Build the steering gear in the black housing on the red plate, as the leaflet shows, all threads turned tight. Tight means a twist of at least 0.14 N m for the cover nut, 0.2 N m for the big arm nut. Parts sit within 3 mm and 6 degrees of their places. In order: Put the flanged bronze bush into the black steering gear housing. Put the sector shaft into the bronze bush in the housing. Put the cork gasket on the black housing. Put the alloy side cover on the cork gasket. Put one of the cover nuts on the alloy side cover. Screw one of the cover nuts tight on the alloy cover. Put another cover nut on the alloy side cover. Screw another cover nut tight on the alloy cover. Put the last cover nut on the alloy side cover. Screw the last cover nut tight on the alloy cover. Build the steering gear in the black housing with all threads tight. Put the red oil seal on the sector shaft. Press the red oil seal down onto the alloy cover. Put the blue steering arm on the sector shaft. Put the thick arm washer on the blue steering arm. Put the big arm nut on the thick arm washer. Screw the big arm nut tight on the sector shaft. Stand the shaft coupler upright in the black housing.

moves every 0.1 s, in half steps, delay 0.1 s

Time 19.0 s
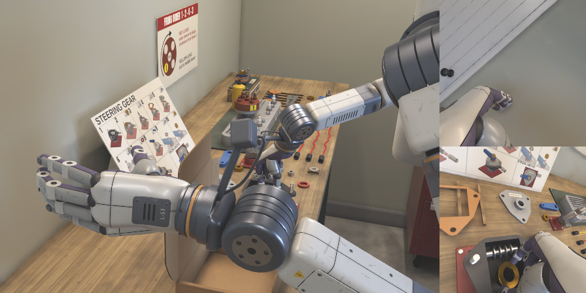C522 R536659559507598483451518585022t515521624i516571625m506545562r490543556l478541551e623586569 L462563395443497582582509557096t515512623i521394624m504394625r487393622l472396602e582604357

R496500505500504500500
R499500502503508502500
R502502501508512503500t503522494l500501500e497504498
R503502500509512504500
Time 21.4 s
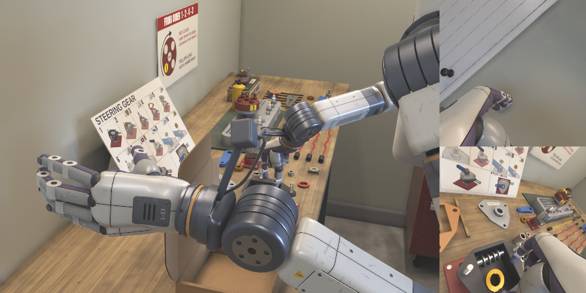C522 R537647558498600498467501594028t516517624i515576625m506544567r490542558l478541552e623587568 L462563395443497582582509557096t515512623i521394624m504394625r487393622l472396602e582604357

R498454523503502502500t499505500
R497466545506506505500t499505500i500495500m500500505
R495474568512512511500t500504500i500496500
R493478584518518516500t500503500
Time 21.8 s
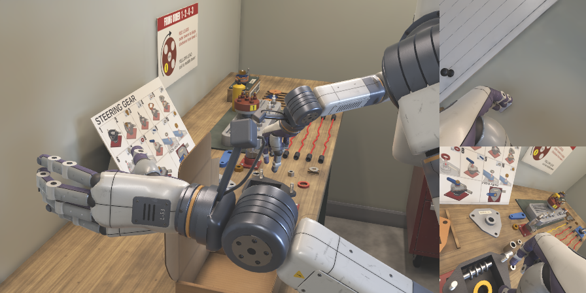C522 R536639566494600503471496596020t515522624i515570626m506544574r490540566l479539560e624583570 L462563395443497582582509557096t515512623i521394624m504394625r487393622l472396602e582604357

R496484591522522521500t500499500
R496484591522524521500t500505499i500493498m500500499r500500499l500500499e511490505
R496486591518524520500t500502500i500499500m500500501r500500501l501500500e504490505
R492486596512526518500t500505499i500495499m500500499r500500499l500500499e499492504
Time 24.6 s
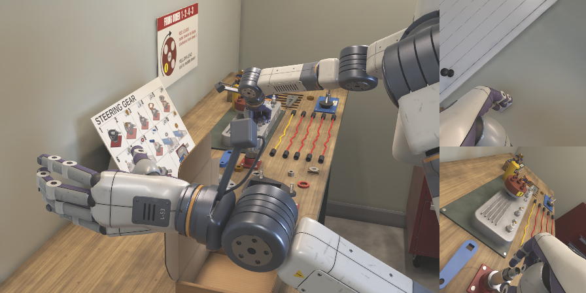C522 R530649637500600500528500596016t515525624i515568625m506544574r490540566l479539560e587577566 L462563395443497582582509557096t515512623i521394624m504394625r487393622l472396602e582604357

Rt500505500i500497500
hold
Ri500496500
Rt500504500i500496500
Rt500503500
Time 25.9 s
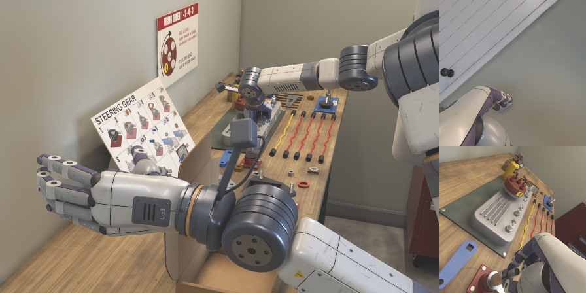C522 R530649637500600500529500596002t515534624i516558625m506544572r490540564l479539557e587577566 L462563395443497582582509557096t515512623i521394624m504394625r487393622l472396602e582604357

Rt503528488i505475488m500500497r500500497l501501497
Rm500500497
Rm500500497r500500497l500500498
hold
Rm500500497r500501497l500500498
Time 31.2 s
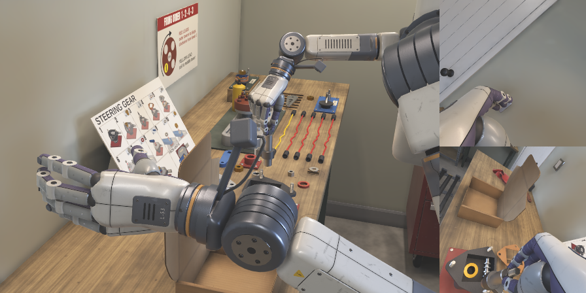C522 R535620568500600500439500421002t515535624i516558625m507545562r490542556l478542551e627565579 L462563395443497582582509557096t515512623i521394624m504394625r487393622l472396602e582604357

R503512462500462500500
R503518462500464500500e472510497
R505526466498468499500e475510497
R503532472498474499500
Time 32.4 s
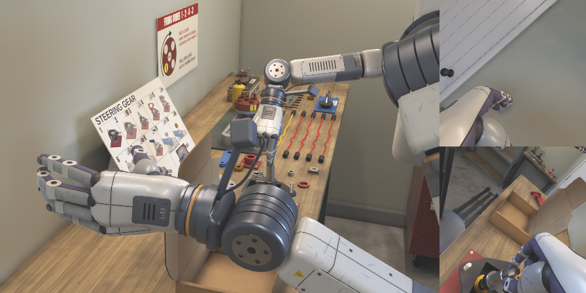C522 R535637558501600500470500405002t515535624i516558625m507545562r490542556l478542551e618573576 L462563395443497582582509557096t515512623i521394624m504394625r487393622l472396602e582604357

R500504500
hold
hold
hold
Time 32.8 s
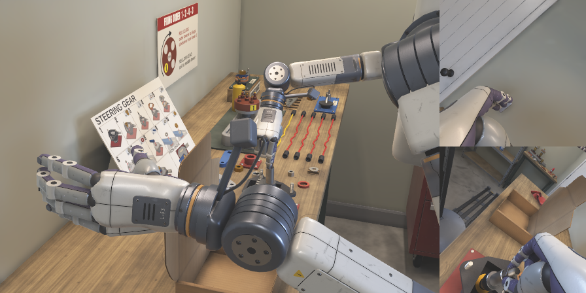C522 R535638558501600500469500405002t515535624i516558625m507545562r490542556l478542551e618574576 L462563395443497582582509557096t515512623i521394624m504394625r487393622l472396602e582604357

hold
R498498499
R498500499502498501500
R498500499
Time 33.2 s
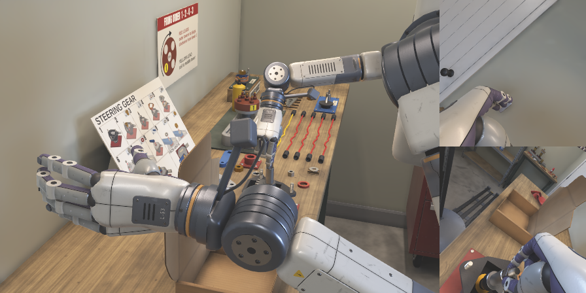C522 R535638558500600500470500405002t515535624i516558625m507545562r490542556l478542551e618574576 L462563395443497582582509557096t515512623i521394624m504394625r487393622l472396602e582604357

R498500499
R497500500
R500502500
R500504500
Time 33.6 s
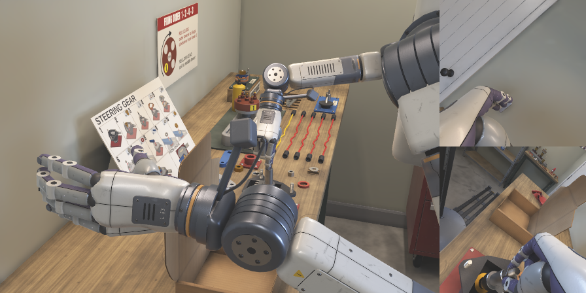C522 R535639558500600500470500405002t515535624i516558625m507545562r490542556l478542551e617574575 L462563395443497582582509557096t515512623i521394624m504394625r487393622l472396602e582604357

R501506498
R500506500
R500504500
hold
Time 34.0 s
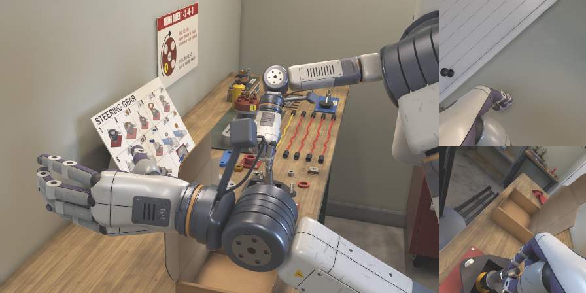C522 R535641558500600500470500404002t515535624i516558625m507545562r490542556l478542551e617575575 L462563395443497582582509557096t515512623i521394624m504394625r487393622l472396602e582604357

hold
hold
R508498499501500506500
R512500497502500511500
R511506498502500511500
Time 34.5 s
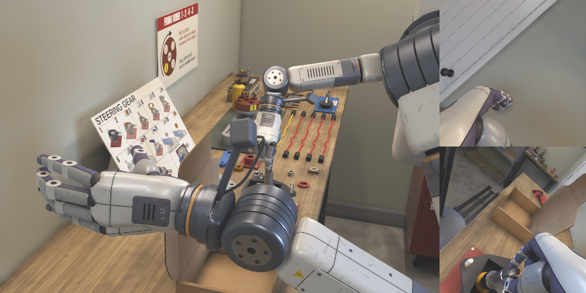C522 R535641558498600501470500405002t515535624i516558625m507545562r490542556l478542551e620575575 L461563395443497582582509557096t515512623i521394624m504394625r487393622l472396602e582604357

R506512499500500507500
R503518500
R500520500
R498512499
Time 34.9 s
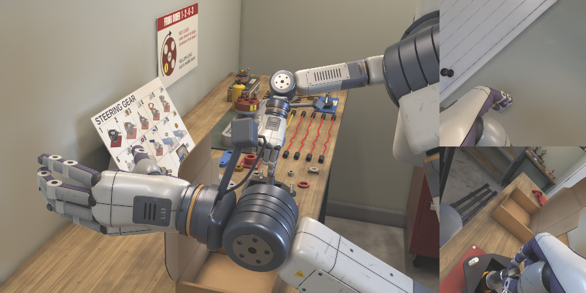C522 R536644558493600501470499404002t515535624i516558625m507545562r490542556l478542551e621577574 L462563395443497582582509557096t515512623i521394624m504394625r487393622l472396602e582604357

hold
hold
hold
hold
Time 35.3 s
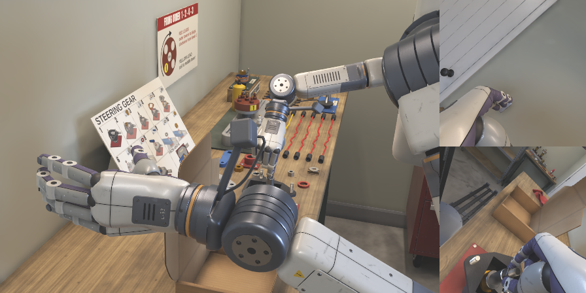C522 R536645558494600501470499405002t515535624i516558625m507545562r490542556l478542551e621577574 L462563395443497582582509557096t515512623i521394624m504394625r487393622l472396602e582604357

R500502500t502514495i502487495
Rt500501500i500499500
Rt500498500i500502500
Rt500496500i500504500
Rt500493500i500507500m500500502r500499502l500499501
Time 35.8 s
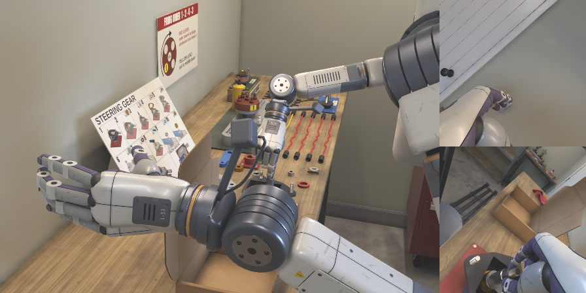C522 R536645557493600501470499405006t515532624i516560625m507545562r490542556l478542551e621577574 L462563395443497582582509557096t515512623i521394624m504394625r487393622l472396602e582604357

Rt500493500i499507500m500497504r500497503l501497503
Rt500496500i499504500m500500506r500499506l501498505
Rm500498505r500499504
R500488500m499500506r500500503l500500502
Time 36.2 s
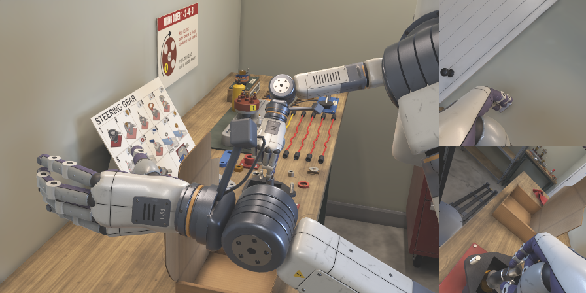C522 R536646558494600501470499405015t515526624i515567625m507544567r490540560l479539555e621577574 L462563395443497582582509557096t515512623i521394624m504394625r487393622l472396602e582604357

R500470500m499500505r500500502l500500502
R500452500m500501504r500500502
R500440500m500500502r500500502e507472515
R490444497502504504500t500488500i500512500m500500502r500500502l500500502e505472514
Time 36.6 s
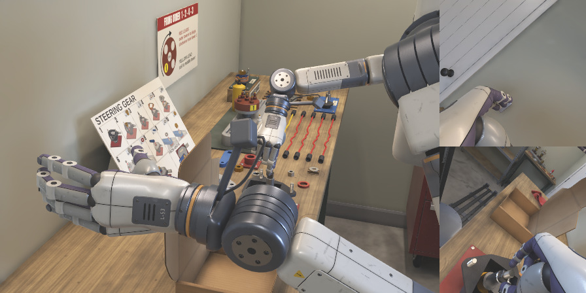C522 R536639557493600501470499405014t515526624i515567625m506543573r490540563l478539557e622573576 L462563395443497582582509557096t515512623i521394624m504394625r487393622l472396602e582604357

R475460490506508509500t500486500i500514500r500500502e503484507
R465476484509516514500r500500502
R463488483513524519500l501500501
R465494484512528524500
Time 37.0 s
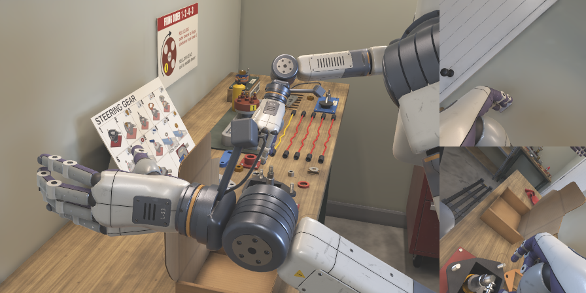C522 R531631556487599507463501407034t515513624i515581625m506543574r490540566l478539559e624571577 L462563395443497582582509557096t515512623i521394624m504394625r487393622l472396602e582604357

R467500484510530524500
R466502485506530526500
R465506484504530528500
R465508484500528530500
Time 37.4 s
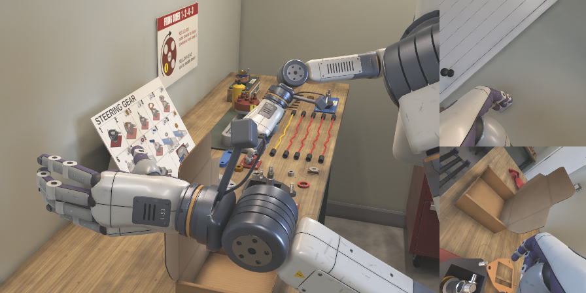C522 R523631553472595517444498417035t515512624i515581625m506543574r490540566l479539559e628573576 L462563395443497582582509557096t515512623i521394624m504394625r487393622l472396602e582604357

R465510484498528530500
R465514484493530527500
R462520485489532522500
R462526485487534515500
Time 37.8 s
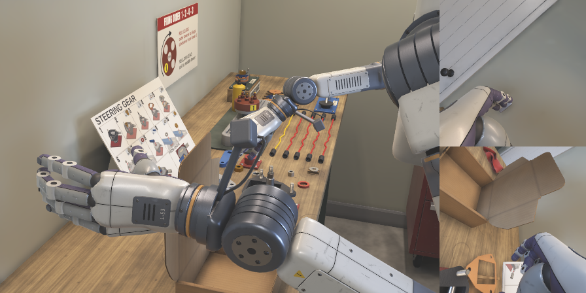C522 R515633550459589521429484431035t515512624i515581625m506543574r490540566l479539559e629580572 L462563395443497582582509557096t515512623i521394624m504394625r487393622l472396602e582604357

R462530487485534511500
R464534489484536505500
R467536488486536499500
R473538490489538492500
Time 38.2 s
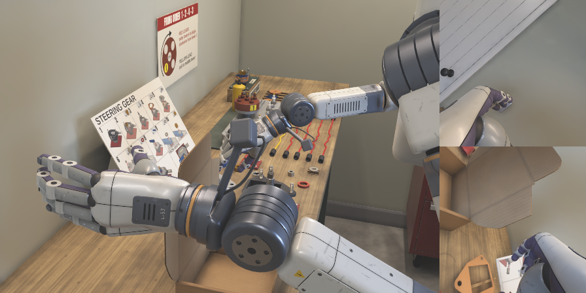C522 R508640547458588521416472452035t515512624i515581625m506543574r490540566l479539559e627595560 L462563395443497582582509557096t515512623i521394624m504394625r487393622l472396602e582604357

R476538492493536485500
R479538495497536480500
R480536493500536480500
R483538493504536478500
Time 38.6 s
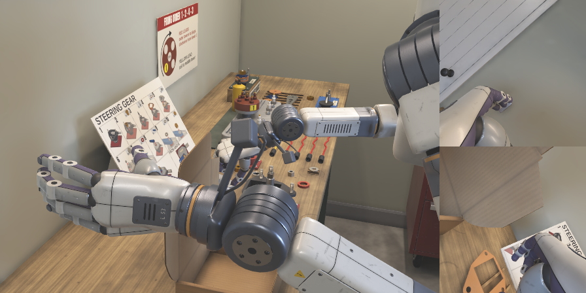C522 R503647545474593526405480477035t515512624i515581625m506543574r490540566l479539559e619607546 L462563395443497582582509557096t515512623i521394624m504394625r487393622l472396602e582604357

R485538494508534479500
R486538495510532480500
R490538497511528481500
R492540497512522484500
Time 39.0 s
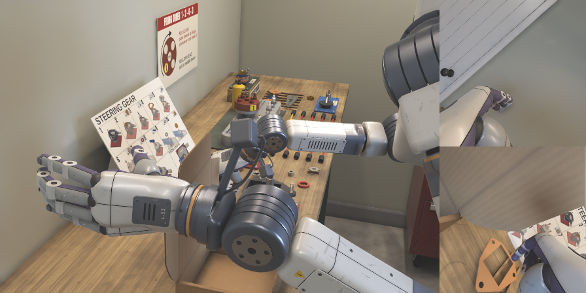C522 R501656544495594533400495499035t515512624i515581625m506543574r490540566l479539559e609612534 L462563395443497582582509557096t515512623i521394624m504394625r487393622l472396602e582604357

R495542496509516487500
R498532499507510493500
R500516500
R500504500501500498500
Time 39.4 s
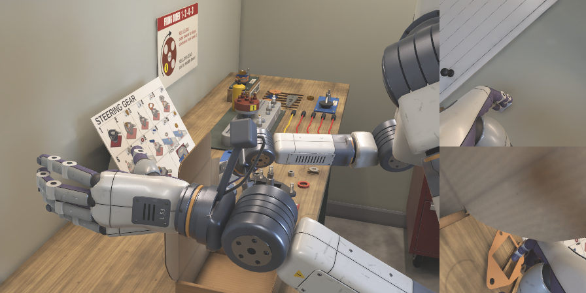C522 R501663544506592539401502510035t515512624i515581625m506543574r490540566l479539559e605613529 L462563395443497582582509557096t515512623i521394624m504394625r487393622l472396602e582604357

hold
R500500500500500500500
hold
hold
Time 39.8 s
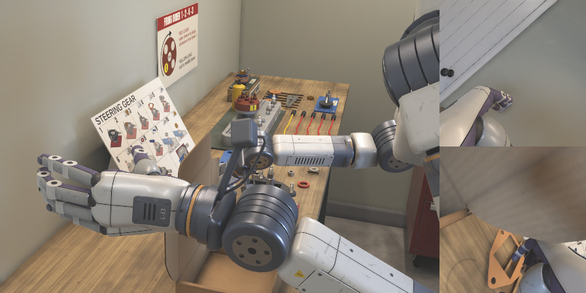C522 R501663544506592539401503510035t515512624i515581625m506543574r490540566l479539559e604613529 L462563395443497582582509557096t515512623i521394624m504394625r487393622l472396602e582604357

R497524500
R497548500
R499554504
R500542510
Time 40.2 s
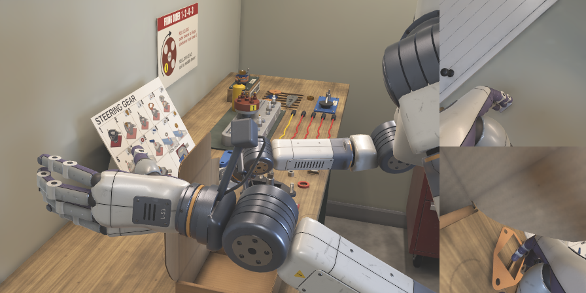C522 R501669544506592539401503510035t515512624i515581625m506543574r490540566l479539559e603614528 L462563395443497582582509557096t515512623i521394624m504394625r487393622l472396602e582604357

R500526510
hold
R500500500499500502500
Rt500506500i500495500
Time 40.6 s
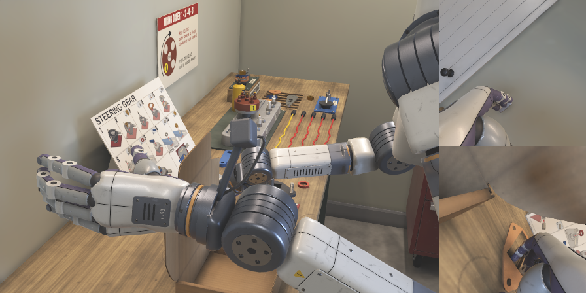C522 R501673546506592539401502510035t515512624i515581625m506543574r490540566l479539559e603614528 L462563395443497582582509557096t515512623i521394624m504394625r487393622l472396602e582604357

hold
Ri500495500
Rt500504500i500495500
Ri500495500
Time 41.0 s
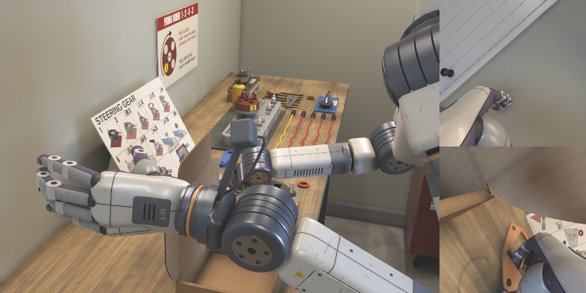C522 R501673546506592539401502510028t515517624i515577625m506543574r490540566l479539559e603614528 L462563395443497582582509557096t515512623i521394624m504394625r487393622l472396602e582604357

Rt499500500i500499500
Rt500505499i501495499m500500498r500500499l500500499
Rt501507499i501494499m500500497r500500497l500500497
Rt501508499i501493499m500500497
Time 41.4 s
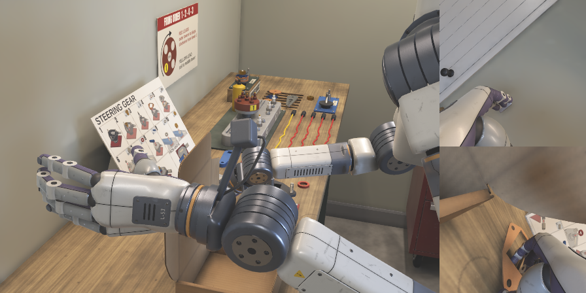C522 R501673546506592539401502510026t515518624i515575625m506543573r490540566l479539559e603614528 L462563395443497582582509557096t515512623i521394624m504394625r487393622l472396602e582604357

Rm500500497r500500497
Ri500493499m500500497r500500497l501501498
Rm500500497l501501498
Rm500500497r500500497l501501498
Rm500500497l500500498
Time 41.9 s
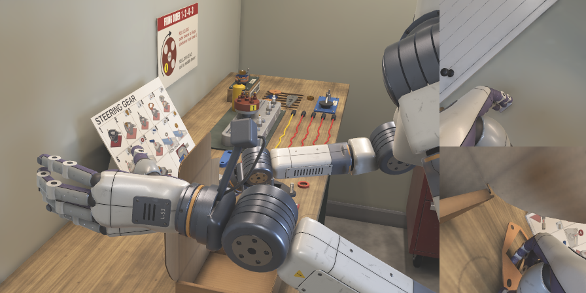C522 R501673546506592539401502510026t515518624i515574625m506543568r490540561l479540555e603614528 L462563395443497582582509557096t515512623i521394624m504394625r487393622l472396602e582604357

R500496500
R500488500m500501498r500501498l500501498
R500476500
R502466501
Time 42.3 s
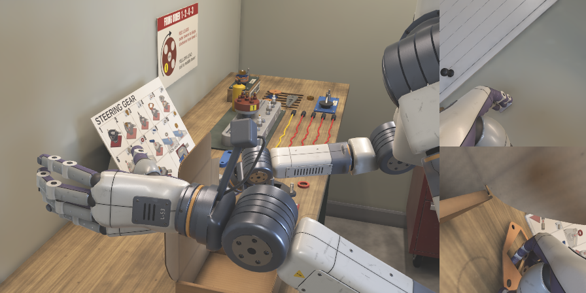C522 R501672546506592539401502510026t515518624i515574625m506544565r490541559l479541553e604614528 L462563395443497582582509557096t515512623i521394624m504394625r487393622l472396602e582604357

R505450506r499501499
R509428514497502500500
R517414525
R524412535497502500500
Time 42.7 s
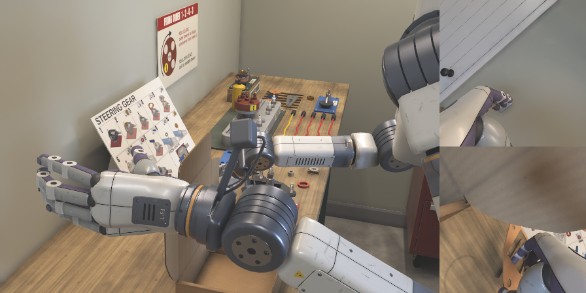C522 R502660548506592538401502511026t515518624i515574625m506544565r490541558l479541552e606613532 L462563395443497582582509557096t515512623i521394624m504394625r487393622l472396602e582604357

R532418541494502501500
R539422548494502501500
R548428550496502502500
R555432547496502502500
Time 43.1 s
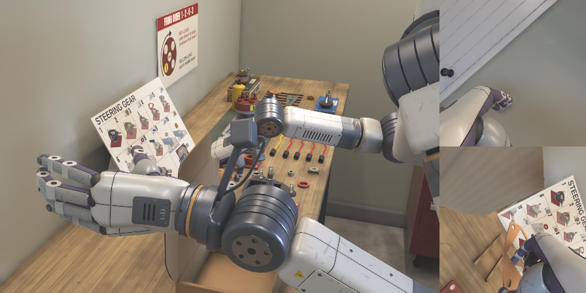C522 R509643556505593535401501512026t515518624i515574625m506544565r490541557l479541552e613610541 L462563395443497582582509557096t515512623i521394624m504394625r487393622l472396602e582604357

R563438539494504501500
R573444528e563478539
R581454511496502502500
R587466492496502502500
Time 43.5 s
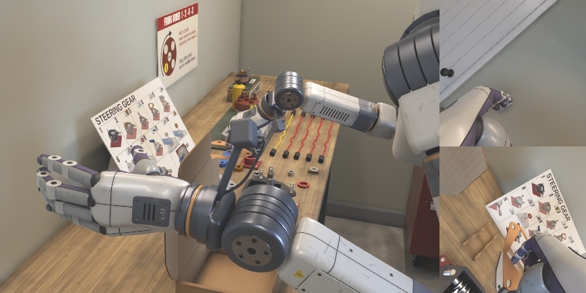C522 R523631563505594533401500513026t515518624i515574625m506544565r490541557l479541552e626605548 L462563395443497582582509557096t515512623i521394624m504394625r487393622l472396602e582604357

R589480473494504501500
R585496458496504499500
R573518454496502499500
R558540458497502500500
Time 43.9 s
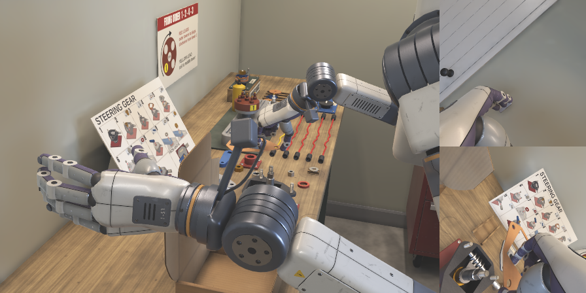C522 R540628557504596529401499515026t515518624i515574625m506544565r490541557l479541552e643604546 L462563395443497582582509557096t515512623i521394624m504394625r487393622l472396602e582604357

R537554470
R520564482
R506564495498500499500
R501560498
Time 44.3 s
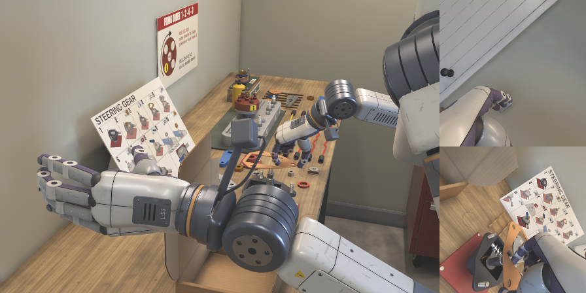C522 R547639552504596528401499516026t515518624i515574625m506544565r490541557l479541552e651604541 L462563395443497582582509557096t515512623i521394624m504394625r487393622l472396602e582604357

R498542499
R500520500
hold
hold
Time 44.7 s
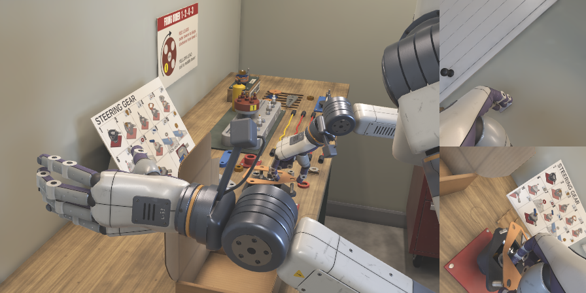C522 R547646552504596528401500516026t515518624i515574625m506544565r490541557l479541552e651605539 L462563395443497582582509557096t515512623i521394624m504394625r487393622l472396602e582604357

R500500500
R500500500502500501500
R498504499508498499500
R500508497514498498500
R500512497514500498500
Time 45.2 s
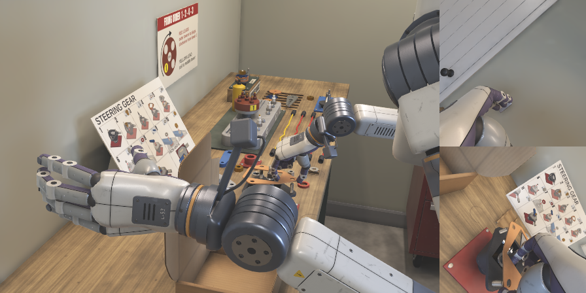C522 R547647552504595531401500515026t515518624i515574625m506544565r490541557l479541552e651606538 L462563395443497582582509557096t515512623i521394624m504394625r487393622l472396602e582604357

R501518498
R500522500
R500528500
R500530500500498500500
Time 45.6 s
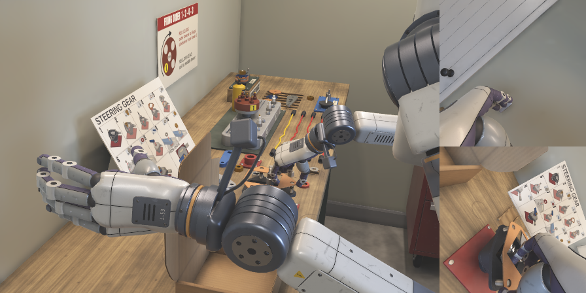C522 R547650552505593536401499516026t515518624i515574625m506544565r490541557l479541552e651607536 L462563395443497582582509557096t515512623i521394624m504394625r487393622l472396602e582604357

R500530500
R500520500
hold
hold
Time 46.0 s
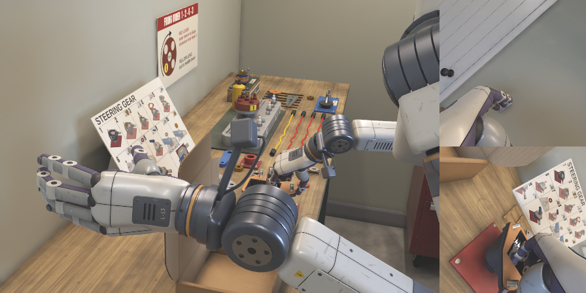C522 R547655552505593536401500515026t515518624i515574625m506544565r490541557l479541552e651607535 L462563395443497582582509557096t515512623i521394624m504394625r487393622l472396602e582604357

hold
R500500500t500504500i500497500
Rt500499500i500499500
Rt500498500i500502500
Rt500497500i500503500
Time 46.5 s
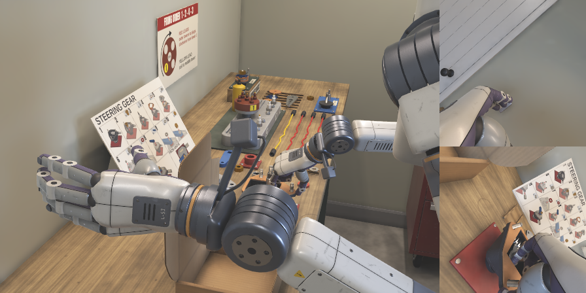C522 R547655552505593536401500515028t515517624i515575625m506544565r490541557l479541552e651607535 L462563395443497582582509557096t515512623i521394624m504394625r487393622l472396602e582604357

hold
Ri500502500
Rm500499504r500498503l500499502
Rm500500506r500499506l501497503
R500492497m500499507l501498505
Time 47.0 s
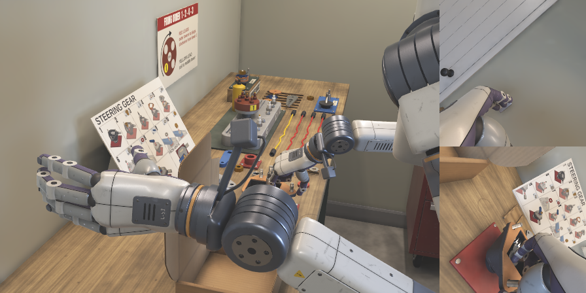C522 R547655552505593536401499515031t515515624i514578625m506544567r490540559l478541553e651607535 L462563395443497582582509557096t515512623i521394624m504394625r487393622l472396602e582604357

R499478492m500500505r500500504l500499504
R498466489m500500503
R498460486m500500502r500500502l500500502
R498450489r500500502
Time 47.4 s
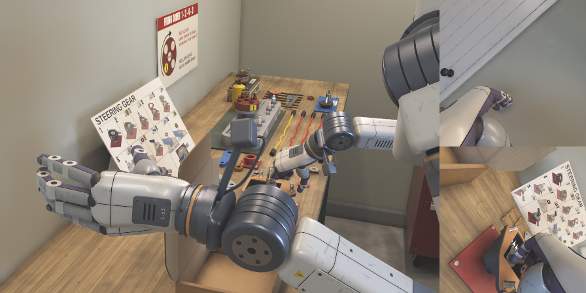C522 R547651550505593536401499515031t515515624i515578625m506544573r490540564l478539558e651607535 L462563395443497582582509557096t515512623i521394624m504394625r487393622l472396602e582604357

R499438494l501500502
R500434500
R499444502
R499462502
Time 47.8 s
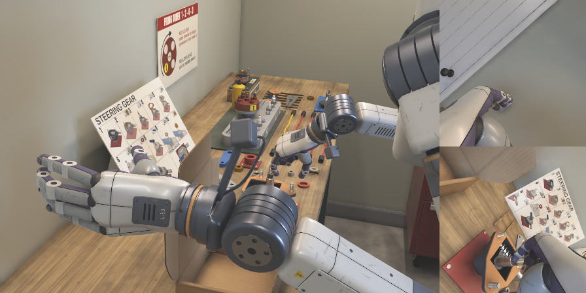C522 R547638549505593536401499515031t515515624i515578625m506543574r490540566l479539560e649607538 L462563395443497582582509557096t515512623i521394624m504394625r487393622l472396602e582604357

R500482500
hold
hold
Ri501501500
Rt500497501i501505501m500500504
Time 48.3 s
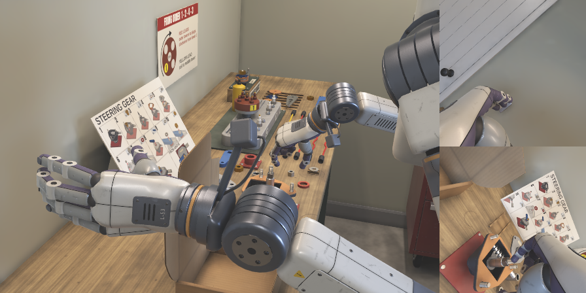C522 R547635549505593536401499515031t515515624i515578625m506543574r490540566l479539560e649606539 L462563395443497582582509557096t515512623i521394624m504394625r487393622l472396602e582604357

Rt500489501i503513501m499505522
Rt500480500i505518500m499527543
Rt500478498i506522498m500552545
Rt500483498i506515498m501556528
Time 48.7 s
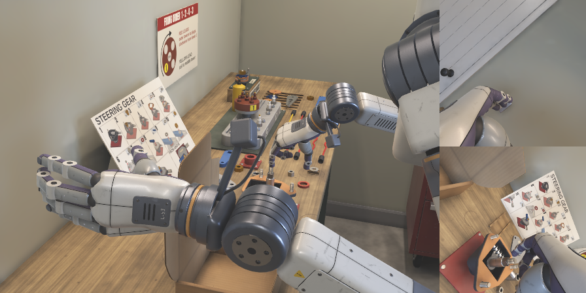C522 R547635549505593536401500515071t515497625i520598626m505567617r490540566l479539560e649606539 L462563395443497582582509557096t515512623i521394624m504394625r487393622l472396602e582604357

Rm501535507
Rm501518499
Rm500507500
R496500505t500506501i500493501m500492500
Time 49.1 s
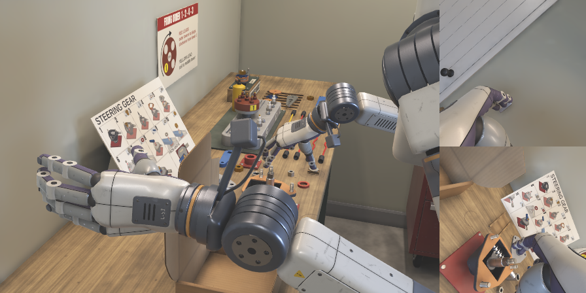C522 R547635549505593536401500515096t515488623i523605624m506606625r490540566l479539560e649606539 L462563395443497582582509557096t515512623i521394624m504394625r487393622l472396602e582604357

R482496522498502506500t500517501i500486501m500487500
R465494541496504512500t500516501i500486500
R458492554494506523500t500513500i500489500m500488500
R456494557494508533500i500489500m500488500
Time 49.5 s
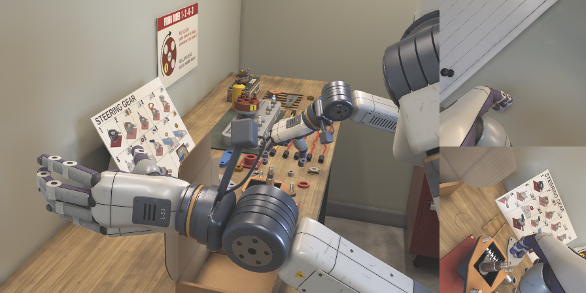C522 R541634556498594533402492517071t515505624i523590625m506591625r490540566l479539560e646606540 L462563395443497582582509557096t515512623i521394624m504394625r487393622l472396602e582604357

R459496557493510537500t500506500i500497500m500496500r500500499l500500499
R458500554493512540500t500506500i500497500m500497500r500501500l500501500
R458500554496512539500t500504500
R456504554496512539500t500507500i500497500m500496500r500500498l500500498
